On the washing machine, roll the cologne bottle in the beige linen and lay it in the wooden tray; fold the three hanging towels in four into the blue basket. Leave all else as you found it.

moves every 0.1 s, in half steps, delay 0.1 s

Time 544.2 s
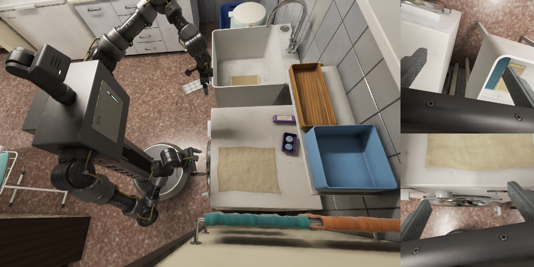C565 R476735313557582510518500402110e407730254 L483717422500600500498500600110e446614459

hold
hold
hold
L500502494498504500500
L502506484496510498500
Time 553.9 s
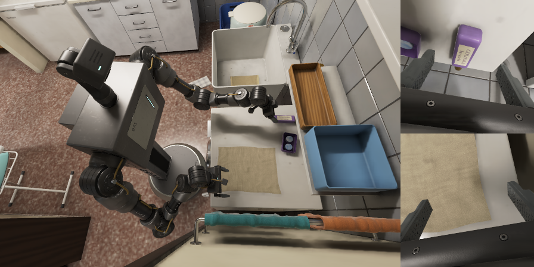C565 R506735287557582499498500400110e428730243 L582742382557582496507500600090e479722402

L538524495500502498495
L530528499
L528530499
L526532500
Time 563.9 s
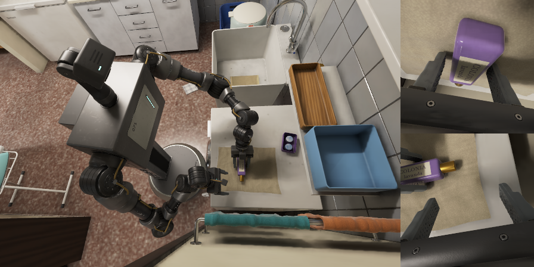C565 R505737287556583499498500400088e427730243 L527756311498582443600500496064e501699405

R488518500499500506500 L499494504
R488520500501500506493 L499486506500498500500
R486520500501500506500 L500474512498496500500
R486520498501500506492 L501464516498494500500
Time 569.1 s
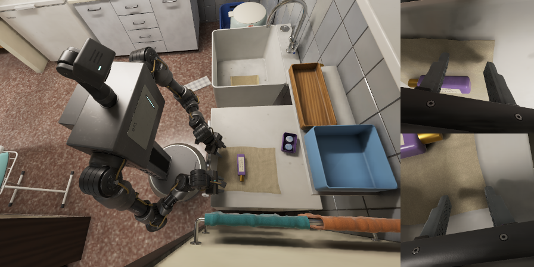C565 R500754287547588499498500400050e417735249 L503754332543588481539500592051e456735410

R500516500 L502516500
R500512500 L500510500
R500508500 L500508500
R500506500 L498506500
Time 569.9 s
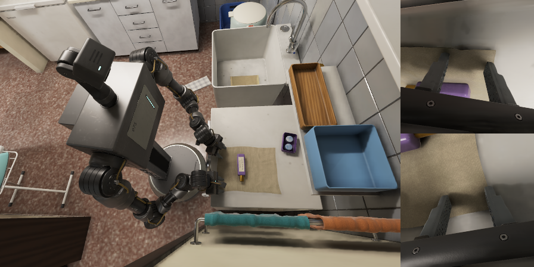C565 R500758287547588499498500400050e414736251 L503758332543588481539500592051e455735412

L500500500500500500509
hold
hold
hold
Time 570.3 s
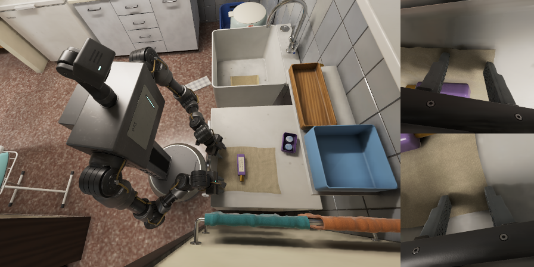C565 R500758287547588499498500400050e414736251 L503758332543588481539500592050e455735412

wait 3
R500502500500500500495 L500502500500500500495
R500502502
R500502502500500500495 L500502498500500500495
hold
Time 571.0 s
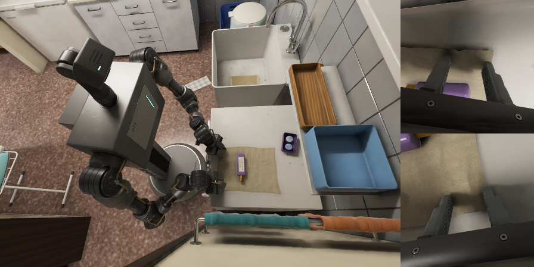C565 R500758287547588499498500400042e414736251 L503758332543588481539500592041e455735412

R500502500500500500497
hold
R500502500500500500495 L500502500500500500495
R500502502
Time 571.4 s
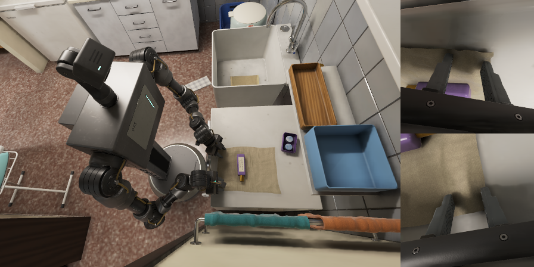C565 R500758288547588499498500400035e414736251 L503758332543588481539500592036e455735412

R501502504500500500495 L500502498500500500495
R501502504 L499502494
R501502504500500500495 L499502494500500502495
R501502506 L497502494
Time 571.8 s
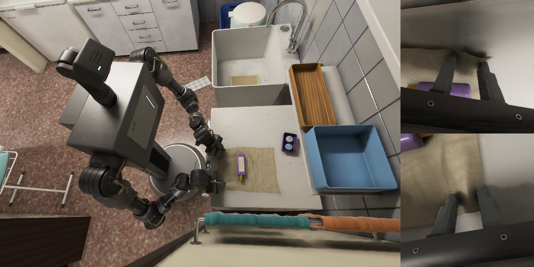C565 R500758288547588499498500400025e414736251 L503758331543588481539500592026e456735412

R499502506500500502495 L497502494500500500495
R499502506 L497502494
R499502506500500500495 L499502494500500500495
R501502504
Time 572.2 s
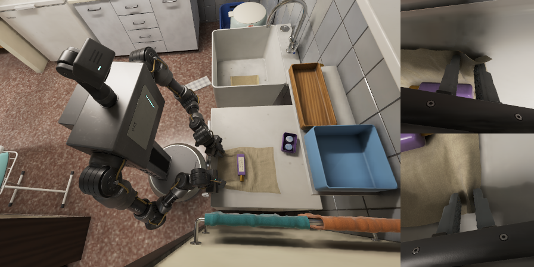C565 R500758289547588499498500400015e415735251 L502758330543588481539500592016e456734411

R500502500500500500495 L500502498500500500495
hold
R500502500500500500497 L500502500500500500497
hold
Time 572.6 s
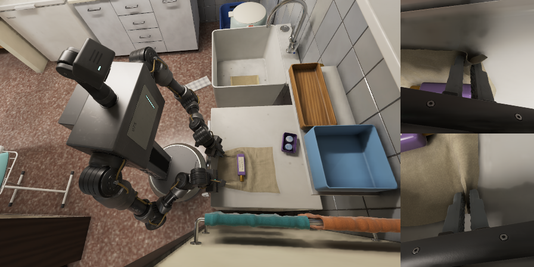C565 R500758290547588499498500400004e416735250 L502758330543588481539500592007e456734411

R500502500500500500497 L500502498500500500497
hold
L500502500500500500497
L500502502
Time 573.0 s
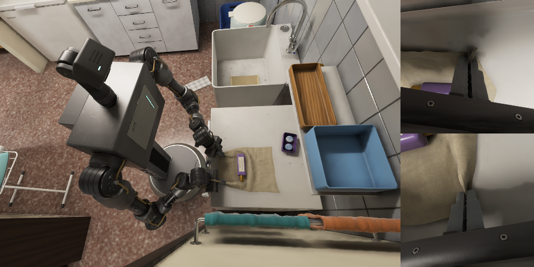C565 R500758290547588499498500400002e416735250 L502758330544588481539500592002e457734410

hold
R500502500500500500505 L500502502500500502505
hold
hold
R502500500 L502500502502500500500
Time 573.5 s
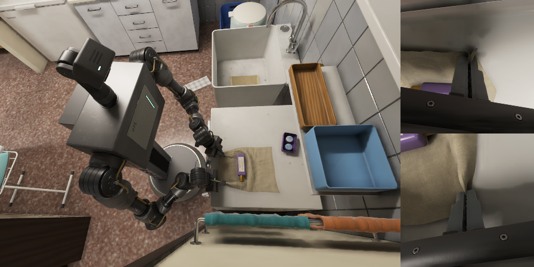C565 R500758290547588499498501400002e415735250 L502758330543588481539501592002e456735410

R502496500 L502496502
R504490499 L504488501
R504482497 L504482499
R506476497 L504478499
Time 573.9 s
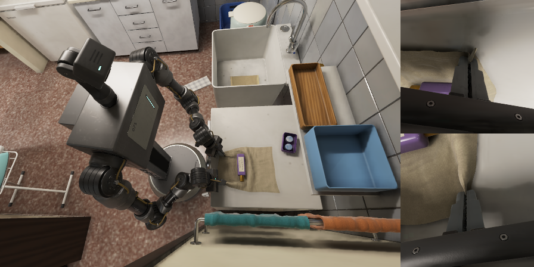C565 R500757290547588500498501400002e416735250 L503757330543588481539500592002e456735410

R506474499 L504476499
R506478499 L504478501
R504484499 L504484501
R502490500 L502490502
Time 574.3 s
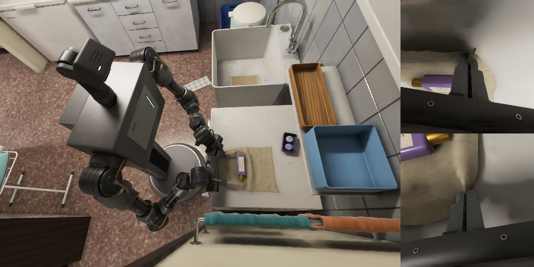C565 R501753290547588499498500400002e419734249 L503753330543588481539500592002e457734408

R500494500
hold
L500500500
hold
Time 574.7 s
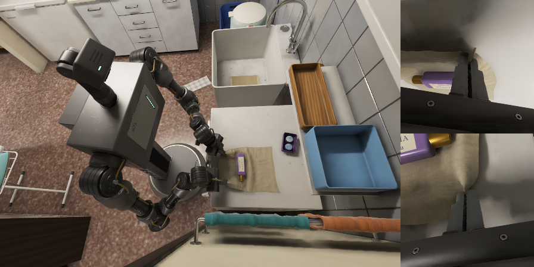C565 R501751290547588500498501400002e420734249 L504751330543588481539500592002e457734407

hold
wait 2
Re492506514
R502498500e488510522 L500498502
R512488500e502508524 L508488501
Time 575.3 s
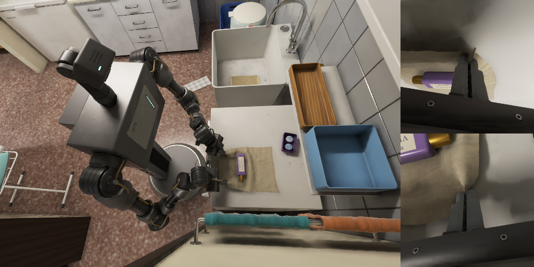C565 R501751290547588500498501400002e420734249 L504751330543588481539500592002e457734407

R524476500e524500520 L520476501
R538464497e544494521 L534464498
R548460498e555490525 L544458498
R552462497e557488525 L549460500
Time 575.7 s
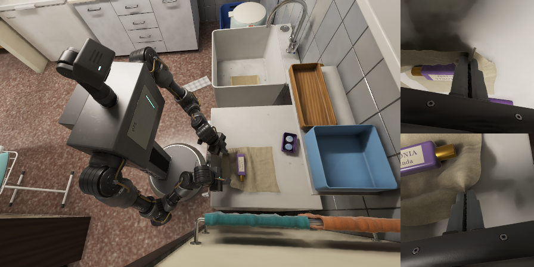C565 R506746290547588500498501400002e423735254 L508746330543588481540500592002e457734404

R553466499e553488525 L549466500
R552474497e549488526 L551474499
R551482499e543490527 L553482501
R553492499e538490530 L555492499
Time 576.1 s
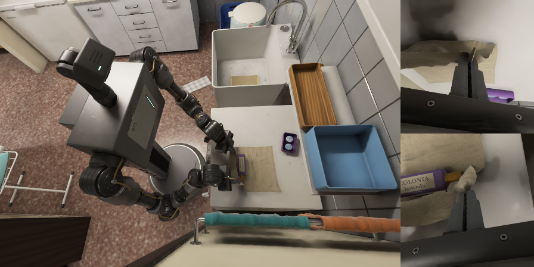C565 R517740289547588500498501400002e433733259 L518740329543589481540500592002e460732397

R555500499e534490531 L555502501
R552508497e528492532 L553508499
R548512498e526494530 L549512500
R544516498e519494529 L545516500
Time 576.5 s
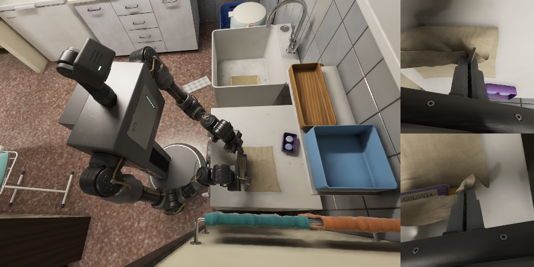C565 R527741289547588500498501400002e439731266 L528741329543589481540500592002e462731393

R540520499e515496528 L538520499
R534522498e511496527 L535522500
R526524498e506500523 L526526500
R518524499e501500518 L518526501
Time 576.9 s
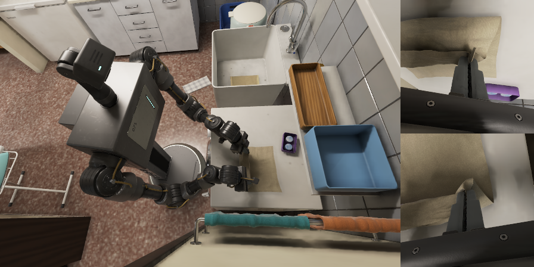C565 R534745289547588500498501400002e443731271 L536745329543588482539500592002e463730390

R512526498e496502515 L512526500
R508526499e494502513 L508524501
R506524499e494504511 L506522501
R506518499e495502507 L504518501
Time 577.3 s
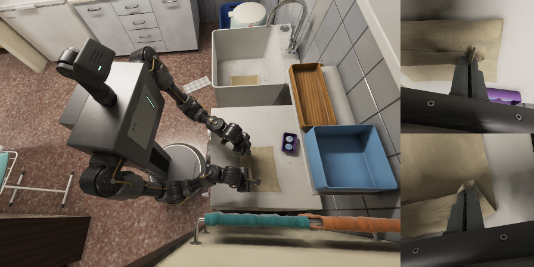C565 R537750289547588500498501400002e442731275 L538750329543588481539500592002e463730389

R504512499e497502505 L504514501
R504508499e498500500
hold
hold
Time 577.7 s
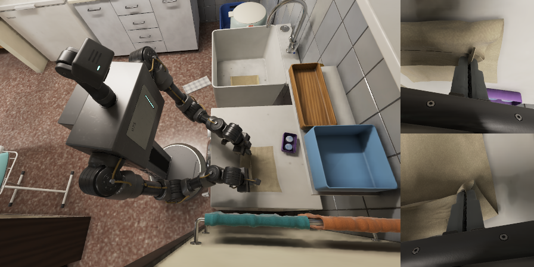C565 R537752289547588499498500400002e442731277 L539750329544588481540501592002e462730389

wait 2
R502500500 L502508502
R502498498500500502510 L502500502502500502510
R504496497 L502498502
R504496497498500500521 L502496502500500500516
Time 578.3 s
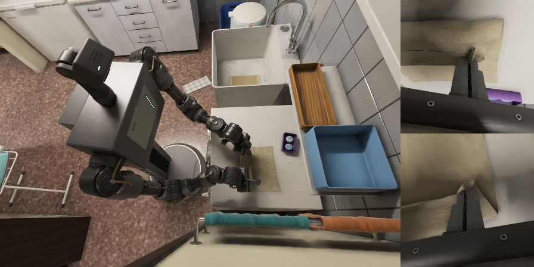C565 R537752289547588500498501400002e442731277 L539750329543588481540500592007e463730389

R502496498 L500496502
R499494496500500500512 L499496504500500500511
R501492496 L501496504
R504492497500500500503 L503494506500500500504
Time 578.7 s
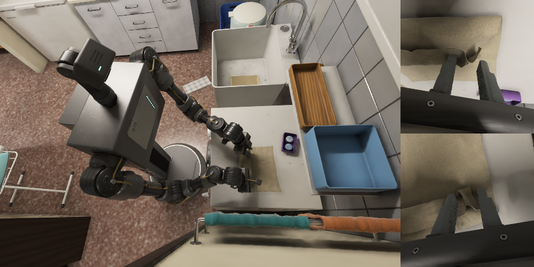C565 R538751288547588499498500400035e443731276 L539749329543588481540500592034e463730389

R504488497 L505490503
R504480497500500500504 L505482503500500500503
R506470497 L506474501
R508466499500500500503 L508470501500500500503
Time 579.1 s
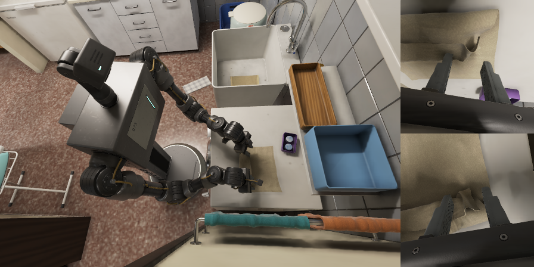C565 R538749288547588499498500400042e444730276 L540748330543588481540500592041e463730389

R510470498 L510474500
R512476498 L513480502
R518488497 L518490501
R526496498 L524498500
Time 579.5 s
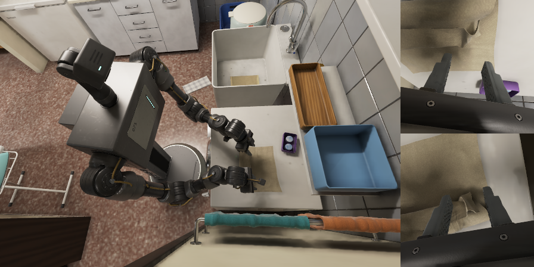C565 R540743287547588499498500400045e448728274 L542743330543588481540500592044e465728387

R538504495500500498500 L536504498500500498500
R550508493500500498503 L546506496500500498503
R558510494500500498500 L554508497500500498500
R564508493 L558510496500500498504
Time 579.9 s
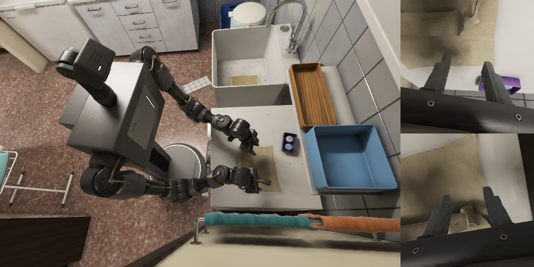C565 R547743287547588499498500400045e452726278 L548743330544588481540500592044e468726385

R564510493499500496500 L560510496499500496500
R564508493 L558510494
R556508494 L552508495
R548506496502500498500 L544508496500500498500
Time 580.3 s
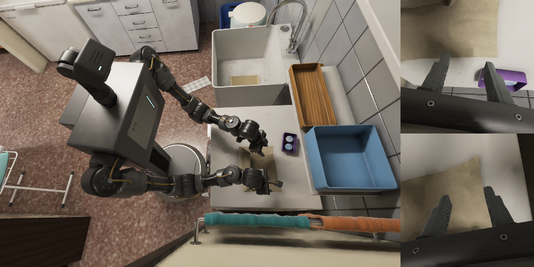C565 R559745285548587499498500400048e459720283 L559745329545587481540500592048e473722381

R536506496 L534504496
R524504498499500496503 L524502498
R512502498
L502500500500500498500
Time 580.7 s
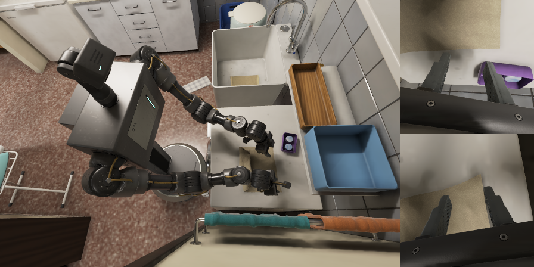C565 R567746284549587499498500400051e465715285 L567746328545587481540500592048e478718379

hold
hold
hold
hold
L500500500
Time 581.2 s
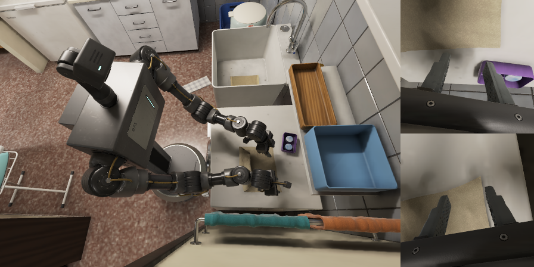C565 R567746284550586499498500400051e465715285 L567746328546587480540500592048e478718379

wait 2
R506506501500500502497 L507508503500498502500
R515516504500498502500 L513516506500496502500
R526526508501494504500 L522528508501492504500
R530536509501492504500 L526534510501492504497
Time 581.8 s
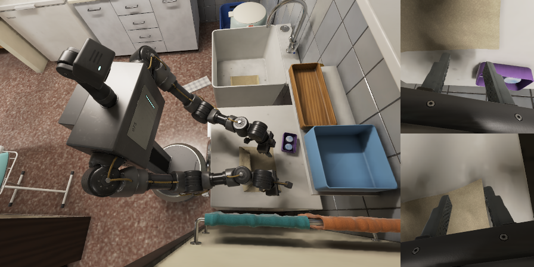C565 R569748285549587499499500400048e466714286 L569748329546587481538500592048e478717379

R528534509501494504500 L524536508501492504500
R519532507501496504500 L517532507500494502500
R511522504 L509524505
R504516501500500500497 L503518504
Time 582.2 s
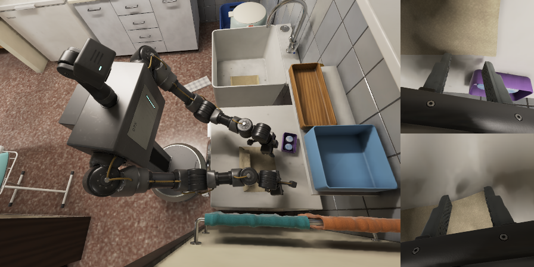C565 R574755286547588502503500400048e471709287 L573755330544588484534500594045e481715378

R500514500 L500512502
R498512500 L498512500
R498510500
R500506500 L500506500
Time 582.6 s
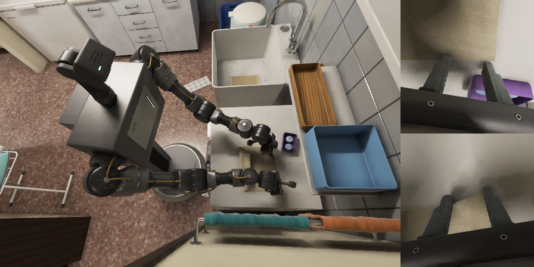C565 R574757286547588501502500400045e471708287 L573757331544588484533500594045e481715378

L500504500
hold
hold
R500502500500500500495 L500504500500500502495
hold
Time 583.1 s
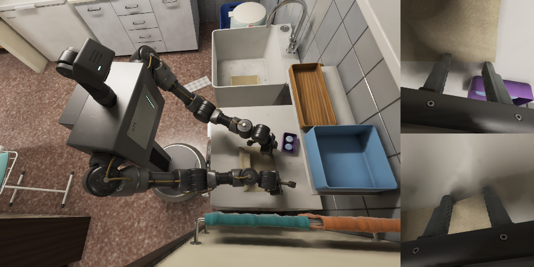C565 R574758286547588501503500400045e471708287 L573758331545588484533500594045e481715378

hold
R500502502500500500497 L500502500500500500505
L500502500500500500507
hold
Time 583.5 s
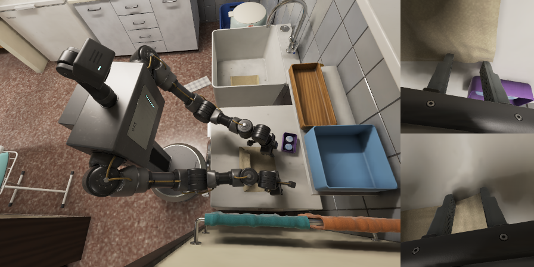C565 R574758286547588501503500400037e471708287 L573758331544588484534500594039e481714378

hold
hold
R500502500500498502495 L500504498500500500495
R500502502
R500502502500500500495 L499502496500500500495
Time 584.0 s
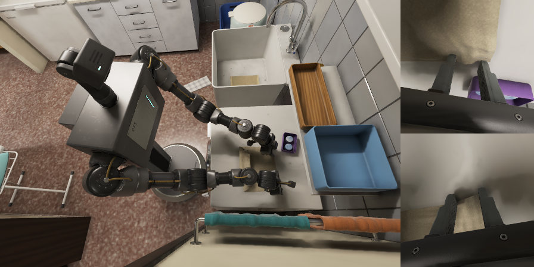C565 R574758286547588501503500400032e471708287 L573758331544588484533500594033e481715378

R501502504 L499502496
R501502506500500500495 L499502494500500500495
R501502506 L499504494
R501502506500500500495 L499504494500500502495
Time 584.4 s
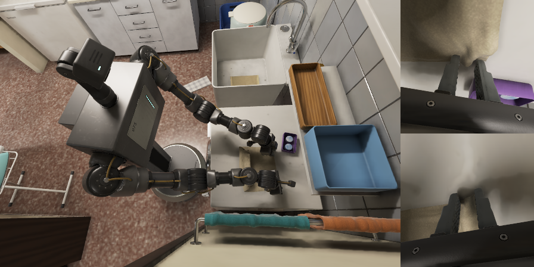C565 R574758287547588501503500400022e471708287 L573758330545588484533500594023e481715377

hold
R501502504500500500495 L499502496500500500495
hold
R500502502500500500496 L500502498500500500496
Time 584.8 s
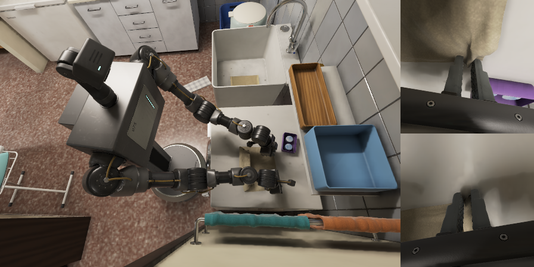C565 R574758288547588501503500400012e471708288 L572758329544588484533500594013e481714377

hold
R500502502500500500497 L500504498500500500497
hold
L500502500500500500497
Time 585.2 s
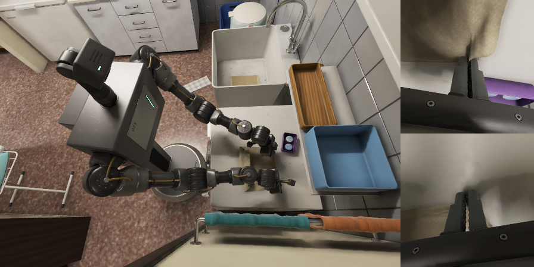C565 R574758288547588501503500400006e471708288 L572758329545588484533500594002e481714377

hold
R502502498
L500504500500500502505
hold
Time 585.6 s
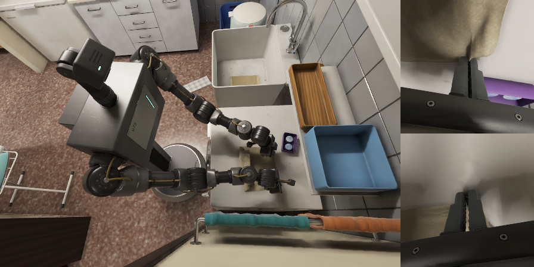C565 R574758288547588502503500400006e471708288 L572758329545588484533500594001e481714377

hold
R500500498 L498500500
R498494498 L498494500
R496484499 L496486501
R492474499 L492474501
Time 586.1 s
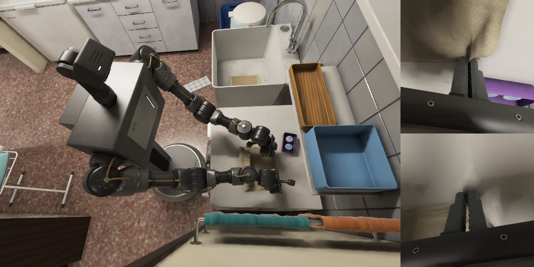C565 R574758288547588502503500400006e471709288 L572757329544588484533500594002e481714377

R488468500 L488468502
R486466500 L488466502
R488470500 L490470502
R492478499 L494478501
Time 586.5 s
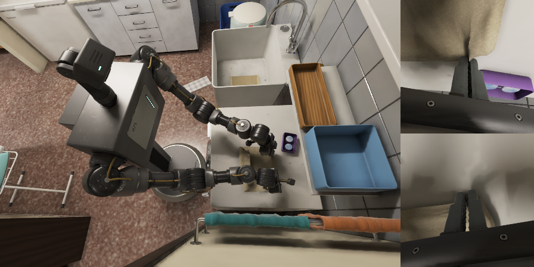C565 R572752288547588502503500400006e469711288 L570752329544588484533500594002e480715377

R496486499 L496486501
hold
hold
hold
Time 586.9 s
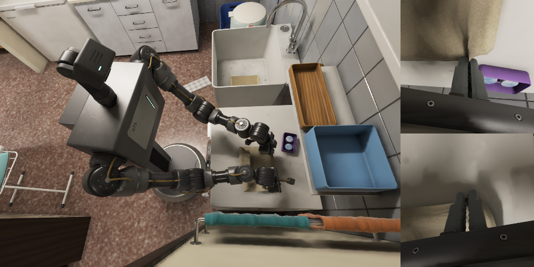C565 R571749288547588502503500400006e468711287 L569749329544588484533500594002e480715378

R492486499 L494484501500500498500
R482470499500500498500 L486468502499500496500
R467454500499500496500 L474454502499500494500
R458448501499500494500 L464448504499500494500
